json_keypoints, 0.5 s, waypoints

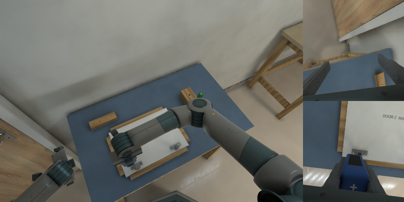R 424 170 166, 0 0 -100, 13 -99 0, 42. L 513 458 174, 43 21 -88, 88 9 46, 128. Base. Camera 187 144 1086, 49 -17 -85, -32 -95 1
{"right": {"points": [423.9, 170.4, 285.7, 420.3, 201.0, 165.7, 428.1, 139.6, 165.7]}, "left": {"points": [461.4, 432.4, 279.5, 578.7, 464.7, 208.3, 448.0, 451.4, 140.6]}, "base": [0.0, 0.0, 0.000]}

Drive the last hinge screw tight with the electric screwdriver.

{"right": {"points": [423.6, 170.3, 279.8, 420.9, 195.9, 159.8, 427.3, 144.5, 159.8]}, "left": {"points": [461.3, 432.2, 279.6, 578.6, 464.6, 208.4, 447.7, 451.2, 140.6]}, "base": [-0.1, 0.0, 0.000]}
